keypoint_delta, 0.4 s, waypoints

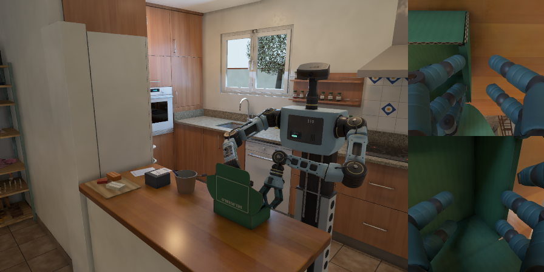R 210 627 1151, 35 83 -43, 60 -56 -57, 49, tips 18 -31 131, 19 34 131, -19 31 131, -19 -31 131. L 294 600 1160, -27 92 -30, 71 -2 -70, 23, tips 19 21 131, 19 -19 131, -19 -20 131, -19 20 131. Base. Camera 1627, 0 23 97, 100 1 0

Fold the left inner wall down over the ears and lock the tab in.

R496469522511486487472527526t500501500i500474494m500500500r500501500 L523450481555513492488512562t500522500i500475500m500478500r500522500 B500500500
